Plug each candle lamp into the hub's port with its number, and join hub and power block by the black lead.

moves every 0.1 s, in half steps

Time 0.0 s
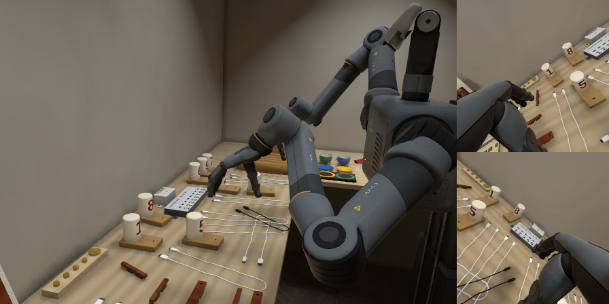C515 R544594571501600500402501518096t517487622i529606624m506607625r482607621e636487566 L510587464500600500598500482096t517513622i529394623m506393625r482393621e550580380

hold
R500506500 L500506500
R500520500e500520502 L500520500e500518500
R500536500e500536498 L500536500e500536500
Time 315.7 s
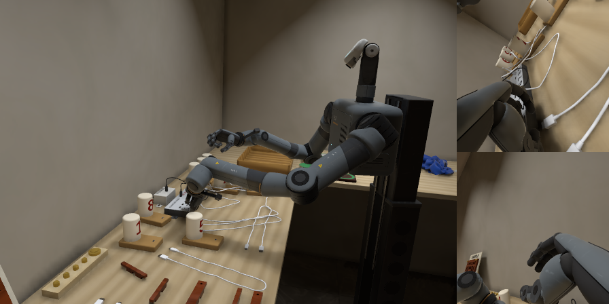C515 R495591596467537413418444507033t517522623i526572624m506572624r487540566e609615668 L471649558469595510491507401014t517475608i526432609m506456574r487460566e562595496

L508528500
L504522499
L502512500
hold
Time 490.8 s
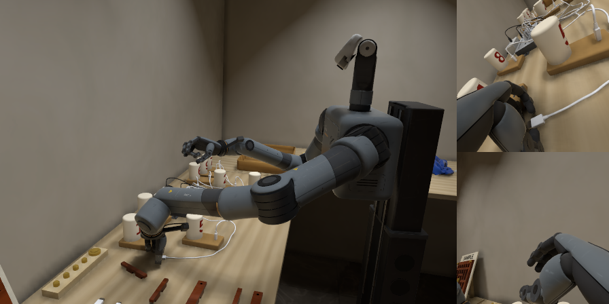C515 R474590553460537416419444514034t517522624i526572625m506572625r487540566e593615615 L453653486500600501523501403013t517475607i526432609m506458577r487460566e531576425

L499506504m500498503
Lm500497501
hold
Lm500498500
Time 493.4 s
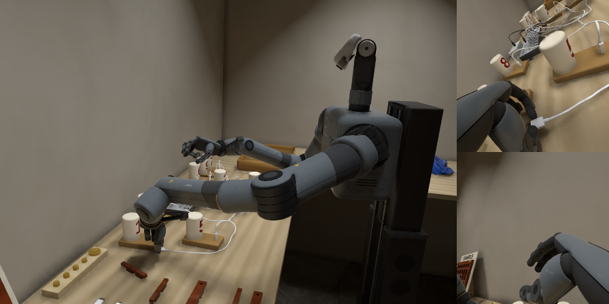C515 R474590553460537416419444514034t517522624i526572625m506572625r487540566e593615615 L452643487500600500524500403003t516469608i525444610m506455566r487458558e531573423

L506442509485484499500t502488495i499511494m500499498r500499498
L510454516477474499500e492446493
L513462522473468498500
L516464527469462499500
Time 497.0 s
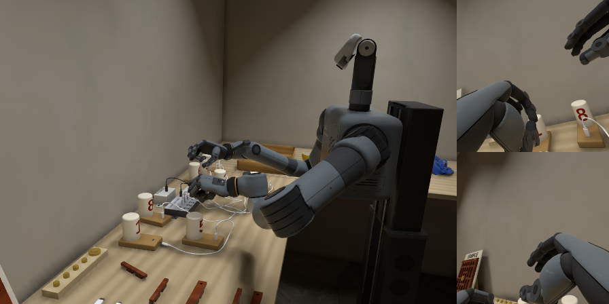C515 R480592548460537416419444514034t517522624i526572625m506572625r487540566e598619610 L476614517436572528576563514000t517461607i524450609m506456569r487459562e537580419

hold
Li500501499
hold
hold
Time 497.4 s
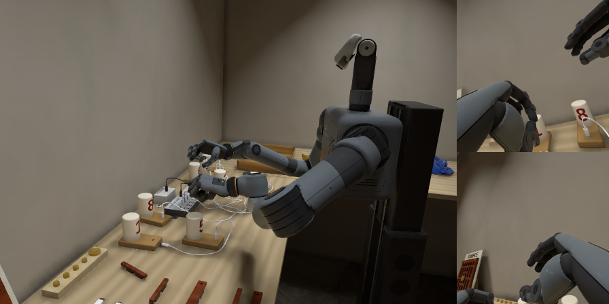C515 R480592548460537416419444514034t517522624i526572625m506572625r487540566e598619610 L476614517436572528576563514000t517461607i524449608m506456569r487459562e537580419

hold
hold
hold
hold
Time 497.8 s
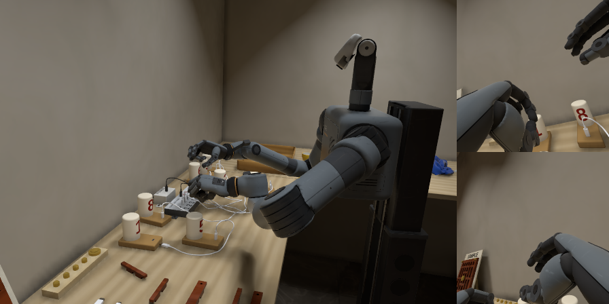C515 R480592548460537416419444514034t517522624i526572625m506572625r487540566e598619610 L476614517436572528576563514000t517461607i524449608m506456569r487459562e537580419

hold
hold
hold
hold
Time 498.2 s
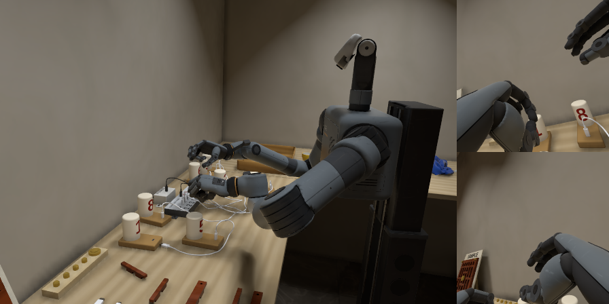C515 R480592548460537416419444514034t517522624i526572625m506572625r487540566e598619610 L476614517436572528576563514000t517461607i524449608m506456569r487459562e537580419

hold
R497498503 L491506498488504492500t501499499
R493498506 L480512494474506485500t500504500i500495500m500500502r500500501
R492498508 L474514494463510482500t500511502i501487501m500500505r500501504
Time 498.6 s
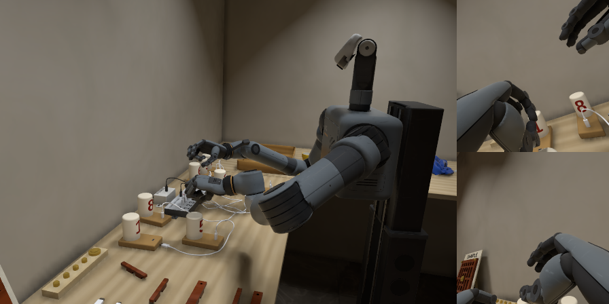C515 R479592548460537416419444514034t517522624i526572625m506572625r487540566e598619611 L473616516442579520581558504000t517463607i525447608m506456570r487459562e536578419

R490498510 L472516496458512479500t500515502i502483501m500500506r500501505
R490496510 L472518496454512476500t500511501i501488500e472454521
R490496510 L475518497449512472500e466448530
R490496510 L477516497449512472500t500501499
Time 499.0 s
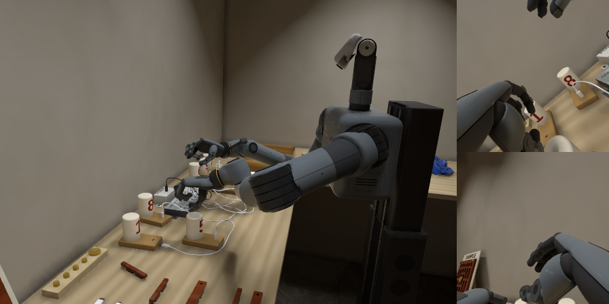C515 R477591550460537416419444514034t517522624i526572625m506572625r487540566e596617613 L468620514459591494590539479014t517475609i526432609m506456575r487460567e530569423

R490496510 L477514499449514472500
R490496510 L477516497451518472500
R490498508 L479516497457524473500
R492498508 L480516494469536472500
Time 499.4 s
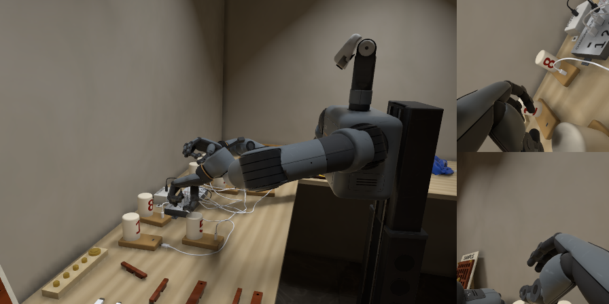C515 R474591553460537416419444514034t517522624i526572625m506572625r487540566e594615615 L464624513475591468589509456014t517475608i526432609m506456575r487460567e524561432

R493496506 L480514492481544469500
L479514490485548469500e500464498
L480514492487550468500
L480516492487550468500
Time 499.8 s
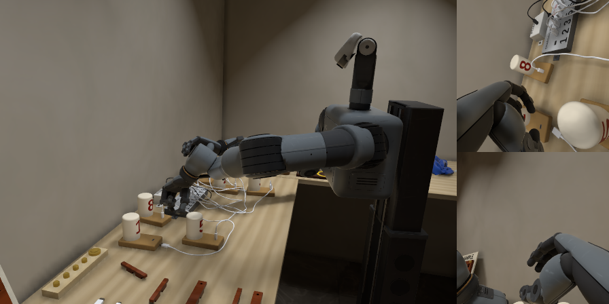C515 R474590553460537416419444514034t517522624i526572625m506572625r487540566e594614615 L460627511485592464567483428014t517475608i526432609m506456575r487460567e523554433

L480516494487550470500
L480514492498550484500
R500500500 L483516489513552495500
L484518483523552503500
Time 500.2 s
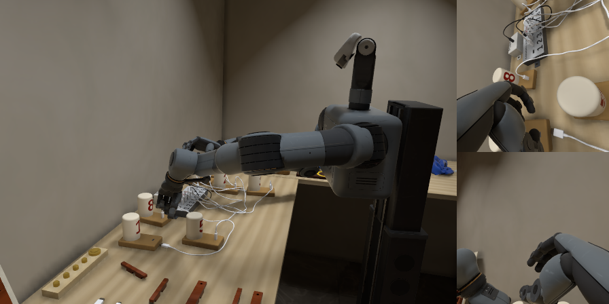C515 R474590553460537416419444514034t517522624i526572625m506572625r487540566e594614615 L455631510481594472533479408014t517475608i526432609m506456575r487460567e523553433

L484518483528552506500
L482522484526552506500
L480524486524548507500
L481524490524544507500
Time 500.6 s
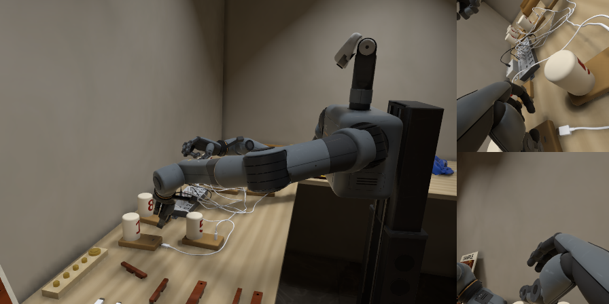C515 R474590553460537416419444514034t517522624i526572625m506572625r487540566e594614616 L451636507471596500498499400014t517475608i526432609m506456575r487460567e526560428

L486526491520536506500
L490536492513524503500
L495542497507514503500
L498528500
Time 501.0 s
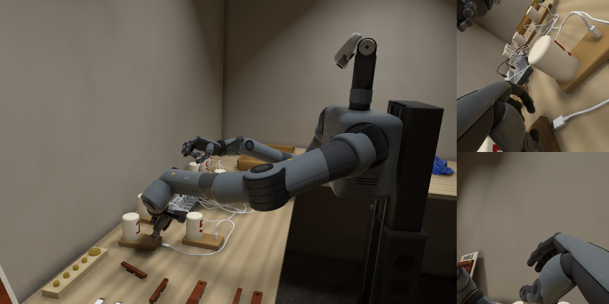C515 R474590553460537416419444514034t517522624i526572625m506572625r487540566e594614615 L449643507470594513482508402014t517475608i526432609m506456575r487460567e526571431

L500508500500502500500
hold
L502500500
L502504500
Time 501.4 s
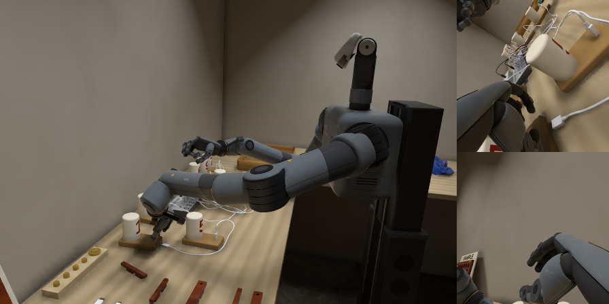C515 R474590553460537416419444514034t517522624i526572625m506572625r487540566e594614616 L449643507470595513482508402014t517475608i526432609m506456575r487460567e526572431

L506516499
L510530498
L512536497500498500500
L509534496e503510497
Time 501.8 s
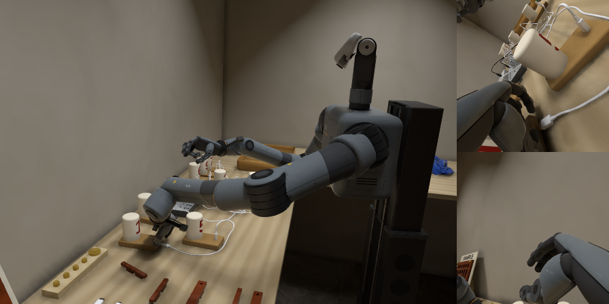C515 R474590553460537416419444514034t517522624i526572625m506572625r487540566e594614616 L451649506470595513482508402014t517475608i526432609m506456575r487460567e527575431

L506528499e500508502
L502520500
L500512500
hold
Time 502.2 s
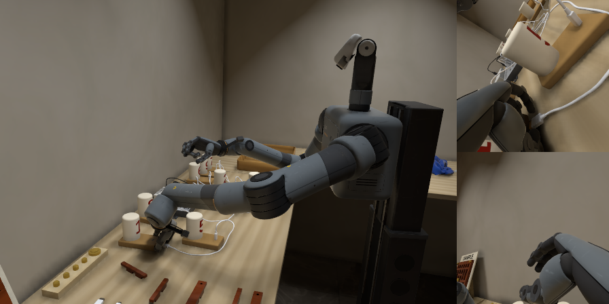C515 R474590553460537416419444514034t517522624i526572625m506572625r487540566e593615615 L451653506470595513482508402014t517475608i526432609m506456575r487460567e527576432

hold
Lt501501500
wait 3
L502502500
hold
L500504500
L500504500t500496500i500505500
hold
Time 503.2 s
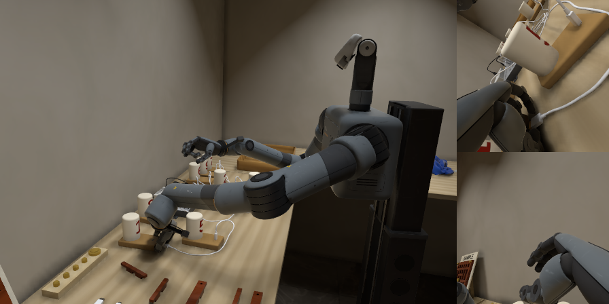C515 R474590553460537416419444514034t517522624i526572625m506572625r487540566e593615615 L451654506470595513482508402012t517474607i526435609m506456575r487460567e527577432

hold
Lt500497500i499504500
L500504500i499504501
Li499504501
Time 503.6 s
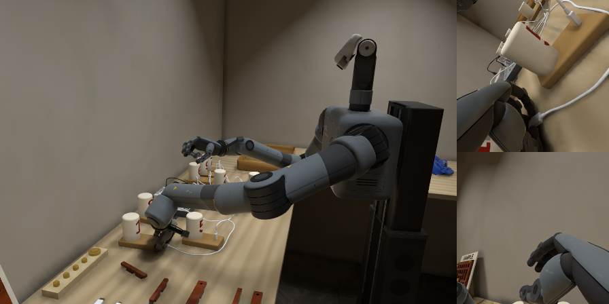C515 R474590553460537416419444514034t517522624i526572625m506572625r487540566e593615615 L452654506470595513482508402006t517470607i525440608m506456575r487460567e527577432

Lt500498501i499504501
Lt500502500i499505500
Lt501498499i500502499m500500499r500500499
Lt501493497i499505497m500500497r500500497
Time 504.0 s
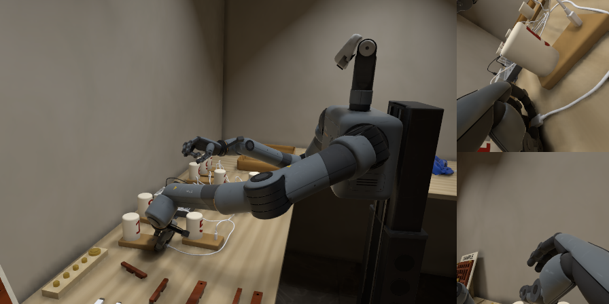C515 R474590553460537416419444514034t517522624i526572625m506572625r487540566e593615615 L452654506470595513482508402005t517471607i525442608m506456575r487460566e527577432

Lt502489495i500507495
Lt502490497m500500497r500500497
L500504498t502489496i499509495m500500497r500500497
Lm500500497r500500497
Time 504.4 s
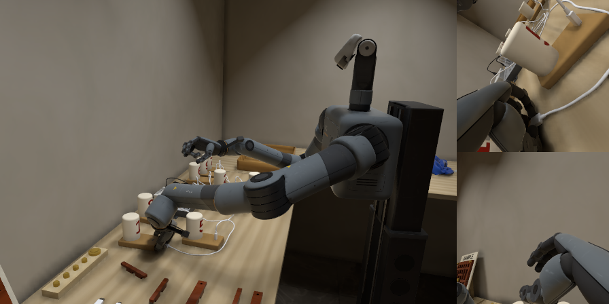C515 R474590553460537416419444514034t517522624i526572625m506572625r487540566e593615615 L452654506470595513482508402003t517469607i525442608m506456570r487460562e527577432

Lm500500497r500500497
Lm500500497r500500497
hold
Li499510496m500500497r500499498
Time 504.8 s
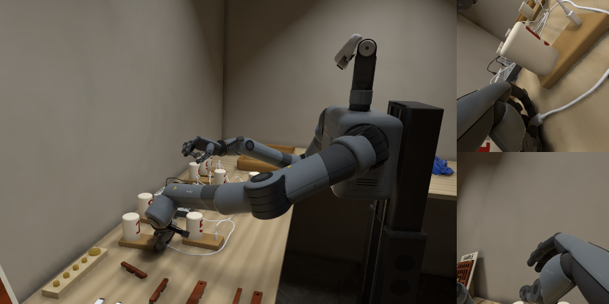C515 R474590553460537416419444514034t517522624i526572625m506572625r487540566e593615615 L452654506470595513483508402003t517469607i525442608m506456567r487460559e527577432

hold
L500496498
L500484498m500499498r500499499
L498462500t502491496i499508495
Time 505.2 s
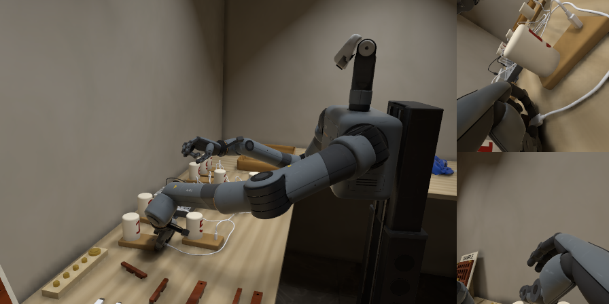C515 R473590553460537416419444514034t517522624i526572625m506572625r487540566e593615615 L452652506470595513482508402004t516469607i525443609m506455564r487458557e528576431

L500440502t502494498i500505497m500499498r500499499
L500436502498494498500t502495498r500499499
L503446505491484496500i500504498e493450489
L506460509482476494500e489438498
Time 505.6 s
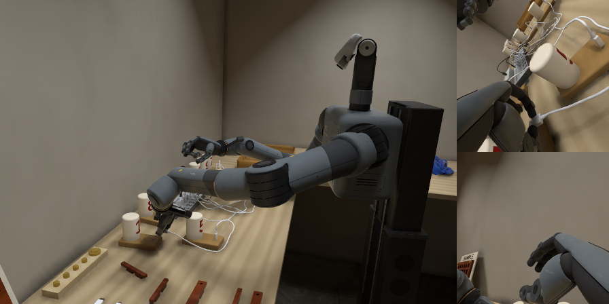C515 R474590553460537416419444514034t517522624i526572625m506572625r487540566e593614615 L452639506471596506490503401004t517469607i525442609m506455563r486457556e527568428

L508464510477470491500t501495498
L511468514473464488500
L514470515471458488500
L514472517468454487500
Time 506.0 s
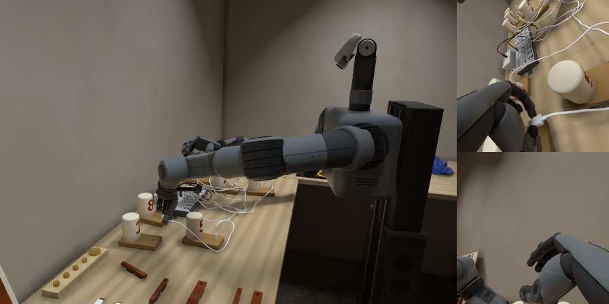C515 R474590553460537416419444514034t517522624i526572625m506572625r487540566e593614615 L455633508481596479518483403004t517469607i525442609m506455563r486457556e524555431

L514474515468454487500
L514476515476454493500t502494498i500506497
L515480513492452508500t502493497i500507496
L519482512504452520500t501493497i499507495e507476486
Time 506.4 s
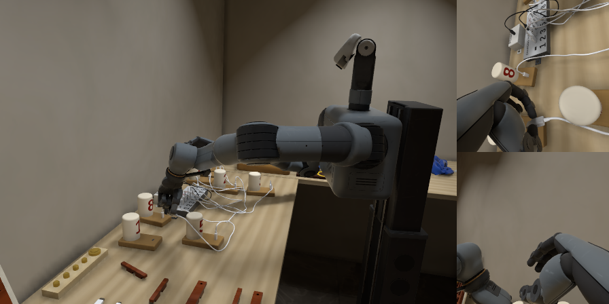C515 R473590553460537416419444514034t517522624i526572625m506572625r487540566e594614615 L458628511492593463550472418003t517468607i525443609m506455563r486457556e521549438

L523482509512454526500t501492497i499509495e509488477
L523482511515454529500t502491496i499510494
L523484513515454531500
L521484514515454529500
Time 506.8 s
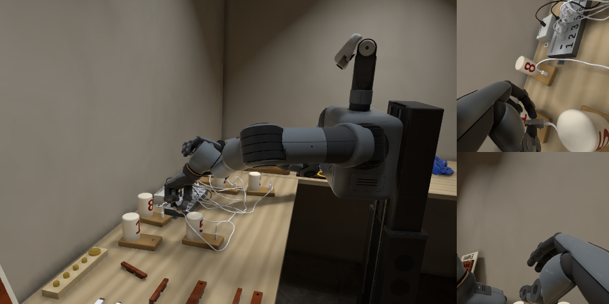C515 R474590553460537416419444514034t517522624i526572625m506572625r487540566e593614615 L463624513483593468578493438003t516468607i525443609m506455563r486457556e523549433

L521484514515452529500t503491497
L521484514519456531500
L523484511527466529500
L523486509537476527500
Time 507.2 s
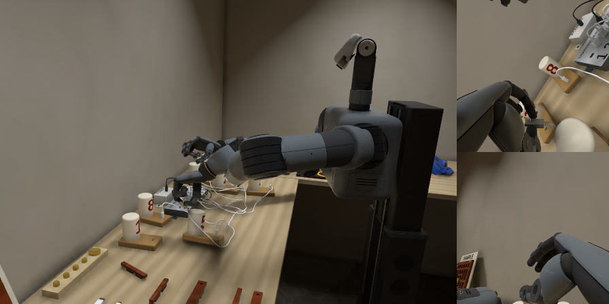C515 R474590553460537416419444514034t517522624i526572625m506572625r487540566e593614615 L467620516470593478591521464003t516468607i525443609m506455563r486457556e523555432

L522486507545482527500e517534467
L524486505549486526500e522536462
L524486505549488526500e523542466
R507502494 L524486507549488528500e523548472
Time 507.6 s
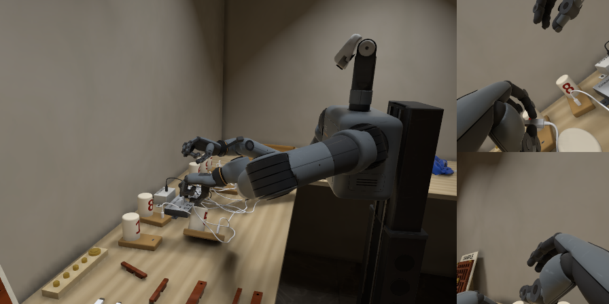C515 R474590553460537416419444514034t517522624i526572625m506572625r487540566e593615615 L471617518453588507587548486002t516468607i525443609m506455563r486457556e528563425

R517504486 L525486509549488528500
R527508475 L525488509549488528500
R534510468 L527486510549488528500
R539512463 L525486511547490526500e512552508
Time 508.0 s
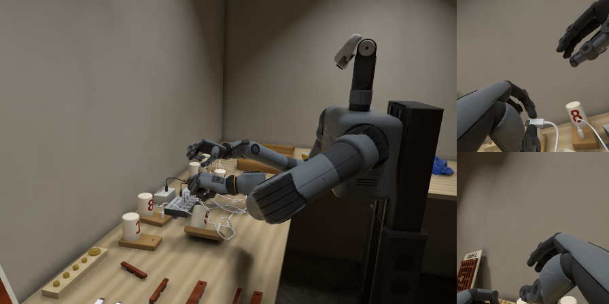C515 R480592547460537416419444514034t517522624i526572625m506572625r487540566e598618611 L476613521435569531575565513002t516468607i525443609m506455563r486457556e532574422

R544514457 L525486513542490523500e507546515
R541520456498500500500 L523486513537490520500e506544519
R534530458 L523486513533492517500e504538520
R522536462 L516490509521494514500
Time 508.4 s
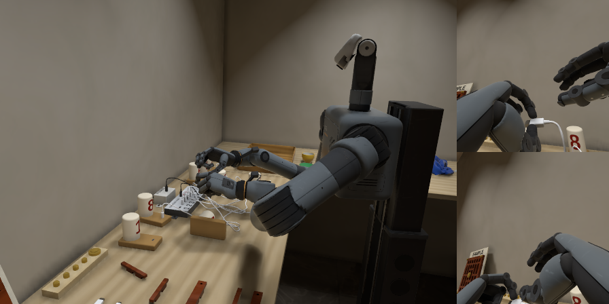C515 R488597538459536416419444515034t517522624i526572625m506572625r487540566e606624602 L481609524424549543564569535002t516468607i525442610m506455563r486457556e534583426

R508540470 L507496505510498506500
R495540477 Lt503493498i499509494
R492536483 Lt503497499i500506495
R495524489 Lt503498500i500505496
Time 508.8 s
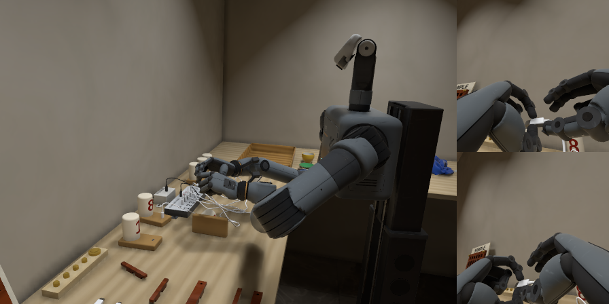C515 R487605534459536416419444515034t517522624i526572625m506572625r487540566e607625598 L481609525423546543562569537003t517468607i525442609m506455563r486457556e534585427

R499510496
R500502498
hold
hold
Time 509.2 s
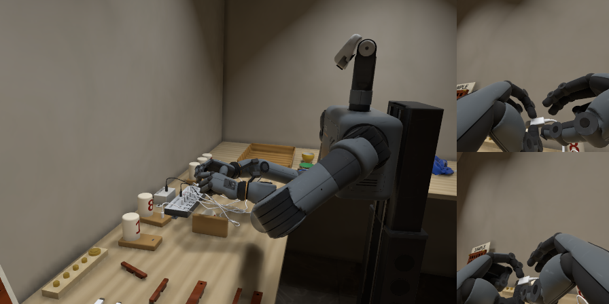C515 R487606533460536416419444515034t517522624i526572625m506572625r487540566e607625598 L482609525423547543562569537004t518469608i525443609m506455563r486457556e534585426

R498500498497502486500t500502500i500499500
R496500499492502471500t500510498i500495499m500496499r500500499
R493500497487502462500t500503500i500497500m500498500r500500501
R491500498487502458500t500506499i500497500m500497500r500500501
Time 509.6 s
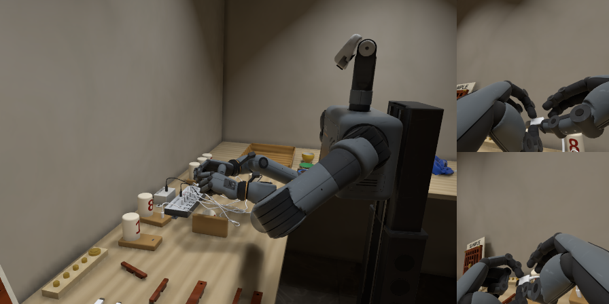C515 R486606533467538414409464519026t517527623i526569625m506570624r487540566e606628591 L482609524423547543562569537004t518469608i525443609m506455563r486457556e534585426

R491500498485502452500t501515496i499492498m500493498r500500498
R491500498484504448500t500501500i500499500m500499500r500501500
R493500497482504447500t500494502r500500501e458496503
R493502497482504447500t499490502m500502501
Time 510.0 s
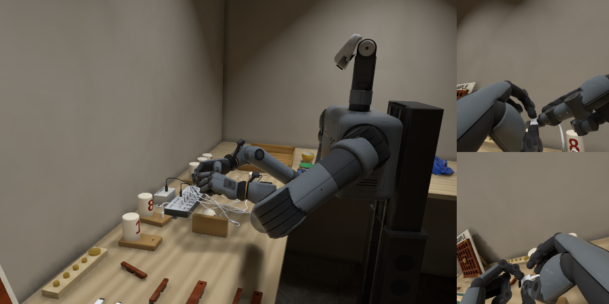C515 R485606532480537409403504523022t517529623i525567624m506568624r487540567e599629585 L482609524423547543562569537004t518469608i525443609m506455563r486457556e534585426

R493504497484502446500t500495501
R491502498484502448500t500498500
R493500495486502456500
R495502495487502462500e462488513
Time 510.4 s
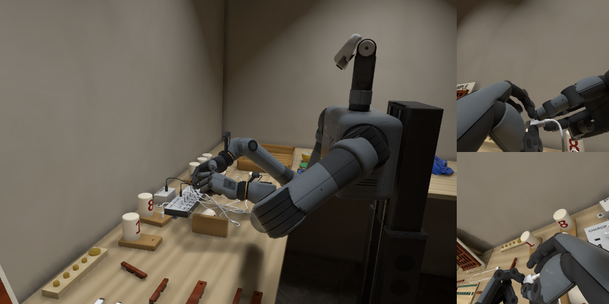C515 R484607531491531405411540522025t517526624i525568625m506568624r487540567e589628584 L481609524423547543562569537004t518469608i525443609m506455563r486457556e534585426

R496502493492502471500 Lt501496499
R498504492496500480500t500503500i500498500m500498500
R500504492498500490500t500505500i500495500m500496500
Rt500505500m500496500
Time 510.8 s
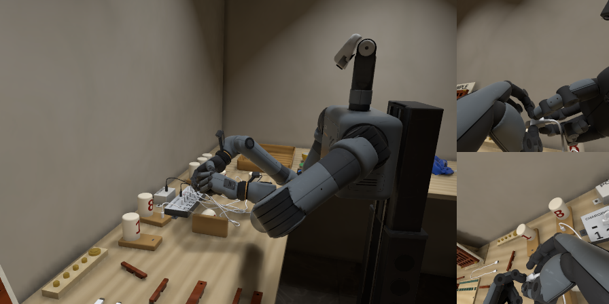C515 R484607529494529404417552521019t517529624i525565625m506565624r487540567e585627586 L482609525423547543562569537004t518469608i525443609m506455563r486457556e534585427

Rt500504500i500495500m500496500
Rt500504500i500495500m500496500
Rt500504500i500495500m500496500
Rt500504500i500495500m500496500
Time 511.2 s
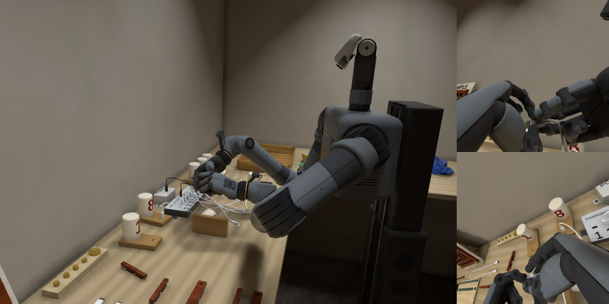C515 R484607529494529405417552521010t517533624i525559625m506561624r487540567e585627586 L482609525423547543562569537004t518469608i525443609m506455563r486457556e534585427

Rt500504500i500495500m500496500
Rt500505500i499495500m500496500
Rt500505500i500495500m500495500
Rt500506500i500499500m500495500
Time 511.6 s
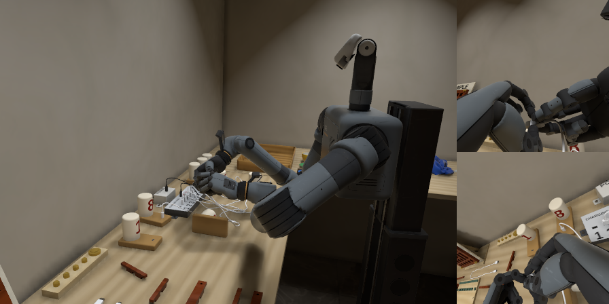C515 R484607529494529405417552521002t517537624i524554625m506556625r487540567e585627586 L482609524423547543562569537004t517469608i525443609m506455563r486457556e534585426

Rt501506498i500496499m500498499r500500499
Rt502518493i499491496m500493496r500500497
Rt503523490i499488495m500491494
Rt503521491r500500497
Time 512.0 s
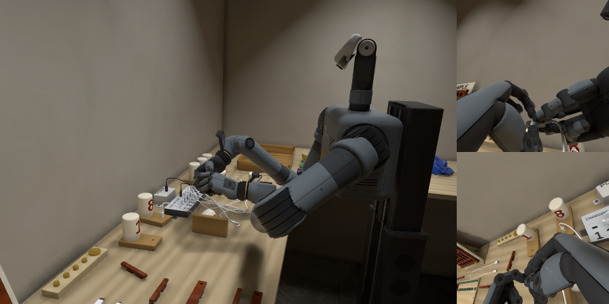C515 R484607529494529405417552521000t517540623i524553625m506556624r487540564e585627586 L482609525423547543562569537004t518469608i525443609m506455563r486457556e534585426

Rt503521491i499488495m500489494r500500497 Lt500497499i500503498
Rm500489495r500500497 Lt500499499i500501499
Rr500500497 Lt500501500i500499500
Li500499500
